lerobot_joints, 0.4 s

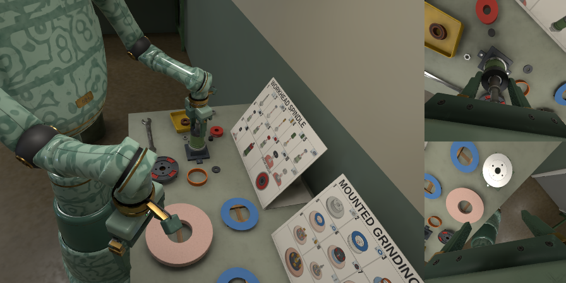R joints 30 -9 10 89 96 158 100, 469 -238 278, 0 0 -100, 0 -100 0, 110. L joints 3 26 -17 96 61 -111 -67, 344 296 123, 0 1 -100, 86 -52 -1, 56. Torso joints 605. Base. Camera 684 -469 811, -25 70 -67, 92 39 6
{"right_j1.pos": 30.3, "right_j2.pos": -9.4, "right_j3.pos": 9.9, "right_j4.pos": 88.7, "right_j5.pos": 96.4, "right_j6.pos": 158.3, "right_j7.pos": 100.3, "right_grip.pos": 100, "left_j1.pos": 3.5, "left_j2.pos": 25.6, "left_j3.pos": -17.1, "left_j4.pos": 95.6, "left_j5.pos": 60.7, "left_j6.pos": -110.9, "left_j7.pos": -67.3, "left_grip.pos": 51, "t1.pos": 605.0, "forward.pos": 0.0, "left.pos": 0.0, "turn_left.pos": 0.0}

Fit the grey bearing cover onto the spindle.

{"right_j1.pos": 30.3, "right_j2.pos": -9.4, "right_j3.pos": 9.9, "right_j4.pos": 88.6, "right_j5.pos": 96.4, "right_j6.pos": 158.3, "right_j7.pos": 100.3, "right_grip.pos": 100, "left_j1.pos": 3.5, "left_j2.pos": 25.6, "left_j3.pos": -17.1, "left_j4.pos": 95.4, "left_j5.pos": 60.6, "left_j6.pos": -110.7, "left_j7.pos": -67.4, "left_grip.pos": 65, "t1.pos": 605.0, "forward.pos": 0.0, "left.pos": 0.0, "turn_left.pos": 0.0}
